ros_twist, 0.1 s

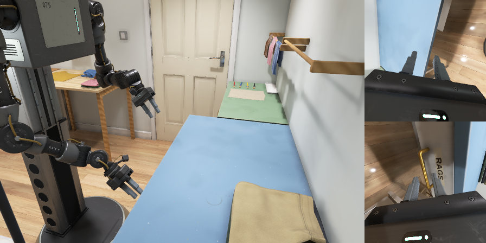R 461 -140 735, 74 1 -67, 67 1 74, 31. L 414 182 957, 63 -16 -76, -77 -1 -64, 40. Base. Camera 852 -802 1410, -26 87 -42, 96 29 0

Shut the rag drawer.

right_twist: {linear: {x: -0.090, y: -0.017, z: 0.098}, angular: {x: 0.00, y: 0.00, z: 0.00}}
right_gripper: {position: 0.041}
left_twist: {linear: {x: 0.000, y: 0.000, z: 0.000}, angular: {x: 0.00, y: 0.00, z: 0.00}}
left_gripper: {position: 0.040}
cmd_vel: {linear: {x: 0.000, y: 0.000}, angular: {z: 0.00}}
